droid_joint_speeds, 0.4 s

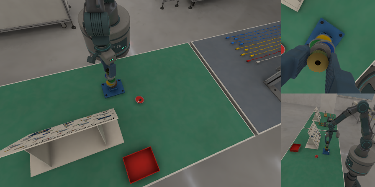R joints 31 19 121 0 40 -121, 410 -226 171, 0 0 -100, -100 1 0, 32. Torso joints 204. Base. Camera 828 -401 746, -33 34 -88, 62 78 7

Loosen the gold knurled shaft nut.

[0.04, 0.03, -0.07, 0.00, 0.04, -1.73, 0.75, 0.000, 0.000, 0.000, 0.000]
